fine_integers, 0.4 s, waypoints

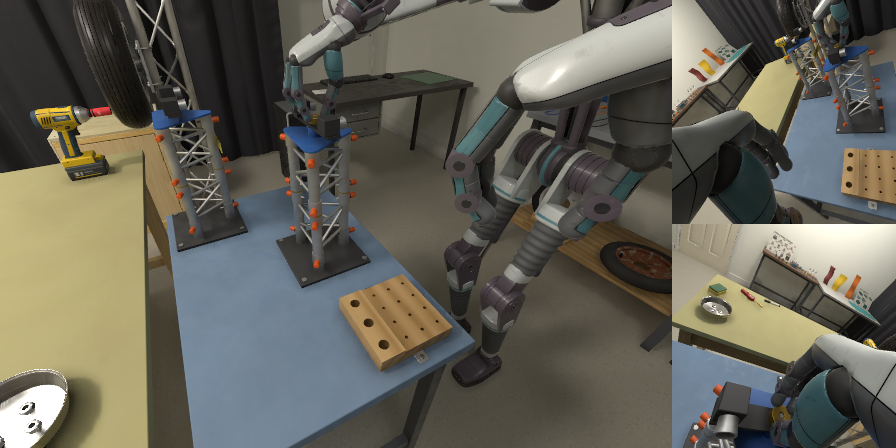R 605 -96 1090, 4 1 -100, 98 -20 4, 15, tips 20 37 153, 34 73 155, 9 74 154. L 561 381 1133, 0 0 -100, -70 71 0, 48, tips 21 -24 153, 34 -92 155, 10 -93 155. Base. Camera 797 528 1283, -29 -75 -60, -93 36 -1
60493,-9556,109026,24157,19733,619,1539,2032,3746,15313,3426,7280,15518,894,7370,15375,56137,38053,113348,11877,-29051,13,4828,2114,-2368,15349,3406,-9188,15470,963,-9284,15458,0,0,0

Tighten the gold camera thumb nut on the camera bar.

60463,-9581,108928,25876,17050,370,75,2421,5052,15011,3217,6523,15247,875,6931,15195,56178,37998,113357,11878,-29050,37,4876,2097,-2378,15348,3403,-9190,15467,960,-9286,15454,1,2,0
